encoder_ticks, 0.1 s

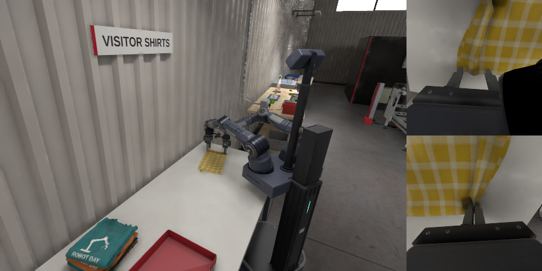R joints -8 84 30 58 -59 63 3, 564 49 20, -1 0 -100, 76 -65 -1, 3. L joints -1 85 6 29 -28 69 -125, 684 143 35, 0 -1 -100, -68 73 0, 52. Torso joints 589. Base. Camera -775 1093 889, 79 -48 -39, -51 -86 4
1960,3003,2391,2708,1380,2759,2081,3,2037,3013,2119,2378,1731,2837,629,52,589,0,0,2048

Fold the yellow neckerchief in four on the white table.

1961,3004,2391,2708,1381,2759,2081,6,2037,3026,2121,2352,1731,2847,614,52,589,0,0,2048
